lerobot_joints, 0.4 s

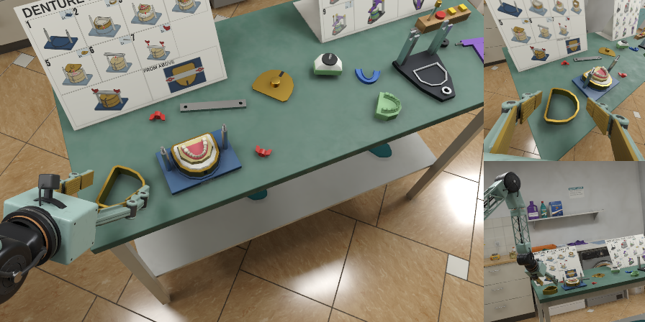R joints -34 50 130 -15 -44 0, 663 500 78, 46 53 -71, 76 -65 1, 117. Torso joints 227. Camera 756 63 832, 21 45 -87, 91 -41 1
{"j1.pos": -33.9, "j2.pos": 50.0, "j3.pos": 129.6, "j4.pos": -15.2, "j5.pos": -44.4, "j6.pos": -0.5, "grip.pos": 67, "t1.pos": 226.8}

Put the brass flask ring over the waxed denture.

{"j1.pos": -33.9, "j2.pos": 53.7, "j3.pos": 127.6, "j4.pos": -15.4, "j5.pos": -46.4, "j6.pos": -0.2, "grip.pos": 67, "t1.pos": 226.8}
